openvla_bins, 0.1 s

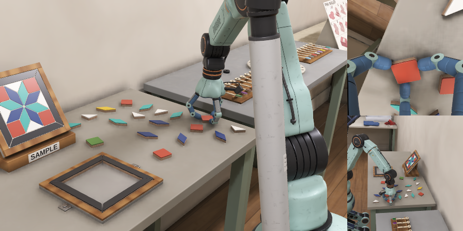R 110 14 1449, -6 91 42, -61 30 -74, 43, tips 0 -31 134, 25 15 132, -25 14 133. Base. Camera 597, 5 -91 -40

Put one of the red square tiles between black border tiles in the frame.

128 128 128 128 128 128 47 128 128 128 127 127 128 128 128 128 128 128 128
